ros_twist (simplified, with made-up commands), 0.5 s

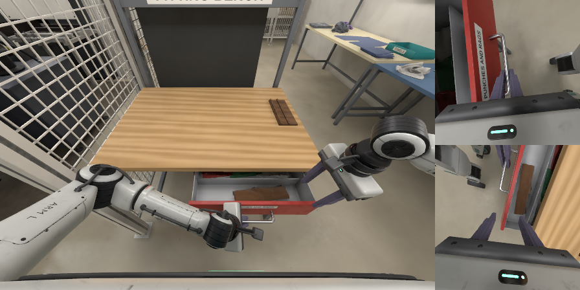R 338 -295 934, 5 7 -100, 99 9 6, 65. L 298 -107 748, 28 -41 -87, -95 0 -31, 12. Base. Head 0 49. Camera 148 0 1372, 66 0 -75, 0 -100 0

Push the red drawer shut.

right_twist: {linear: {x: -0.007, y: -0.057, z: 0.035}, angular: {x: 0.06, y: -0.04, z: 0.00}}
right_gripper: {position: 0.070}
left_twist: {linear: {x: 0.068, y: 0.000, z: 0.000}, angular: {x: 0.01, y: -0.16, z: 0.00}}
left_gripper: {position: 0.001}
cmd_vel: {linear: {x: 0.000, y: 0.000}, angular: {z: 0.000}}
head: {pan: 0.00, tilt: 0.00}
